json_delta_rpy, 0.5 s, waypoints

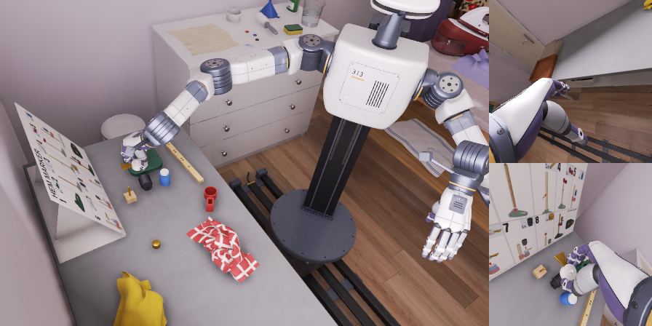R 615 -581 147, -1 -1 -100, -23 -97 1, 29, tips 15 25 124, 24 69 125, 6 70 125, -10 43 56, -22 42 51. L 570 256 244, 0 0 -100, -100 0 0, 96, tips 15 12 123, 21 -106 124, 4 -106 125, -13 -107 122, -28 -104 102. Base. Camera 1274 -51 991, -68 -20 -70, -37 92 10

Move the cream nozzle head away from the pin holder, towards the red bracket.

{"right": {"position": {"x": 6.6, "y": 78.2, "z": -36.4}, "rotation": {"roll": 0.0, "pitch": 0.3, "yaw": -17.4}, "grip": 0.15, "thumb": {"thumb_x": 1.5, "thumb_y": 8.3, "thumb_z": -1.7}, "index": {"index_x": -0.7, "index_y": -4.4, "index_z": -0.7}, "middle": {"middle_x": 0.0, "middle_y": -4.6, "middle_z": -1.1}, "ring": {"ring_x": -0.1, "ring_y": -0.3, "ring_z": 0.3}, "little": {"little_x": 0.2, "little_y": 0.0, "little_z": -0.2}}, "left": {"position": {"x": 0.0, "y": 0.2, "z": -0.1}}}
